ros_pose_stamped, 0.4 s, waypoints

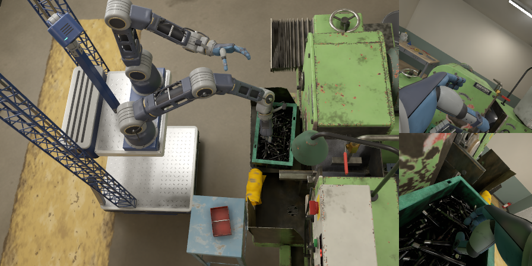R 797 -109 958, 15 -1 -99, -9 -100 0, 12, tips 14 22 91, 15 56 91, 5 37 62, -8 34 55. L 663 27 1384, 51 -85 -8, -86 -50 -11, 81, tips 13 10 103, 18 -89 104, 3 -89 105, -11 -90 102. Camera 784 -899 2822, -16 39 -91, 99 6 -15
right_pose: {position: {x: 0.7975, y: -0.1089, z: 0.9584}, orientation: {x: 0.996, y: -0.047, z: 0.076, w: 0.003}}
right_gripper: {position: 0.0117}
right_thumb: {thumb_x: 0.0141, thumb_y: 0.0220, thumb_z: 0.0905}
right_index: {index_x: 0.0149, index_y: 0.0556, index_z: 0.0914}
right_middle: {middle_x: 0.0053, middle_y: 0.0369, middle_z: 0.0621}
right_ring: {ring_x: -0.0085, ring_y: 0.0339, ring_z: 0.0550}
left_pose: {position: {x: 0.6631, y: 0.0273, z: 1.3843}, orientation: {x: 0.618, y: -0.395, z: 0.609, w: 0.303}}
left_gripper: {position: 0.0806}
left_thumb: {thumb_x: 0.0126, thumb_y: 0.0103, thumb_z: 0.1033}
left_index: {index_x: 0.0178, index_y: -0.0890, index_z: 0.1043}
left_middle: {middle_x: 0.0033, middle_y: -0.0895, middle_z: 0.1053}
left_ring: {ring_x: -0.0106, ring_y: -0.0901, ring_z: 0.1021}

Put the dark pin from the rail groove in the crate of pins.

right_pose: {position: {x: 0.7921, y: -0.1136, z: 0.9819}, orientation: {x: 0.996, y: -0.047, z: 0.077, w: 0.003}}
right_gripper: {position: 0.0112}
right_thumb: {thumb_x: 0.0139, thumb_y: 0.0230, thumb_z: 0.0905}
right_index: {index_x: 0.0150, index_y: 0.0553, index_z: 0.0914}
right_middle: {middle_x: 0.0053, middle_y: 0.0371, middle_z: 0.0620}
right_ring: {ring_x: -0.0085, ring_y: 0.0340, ring_z: 0.0551}
left_pose: {position: {x: 0.6630, y: 0.0274, z: 1.3841}, orientation: {x: 0.618, y: -0.395, z: 0.609, w: 0.303}}
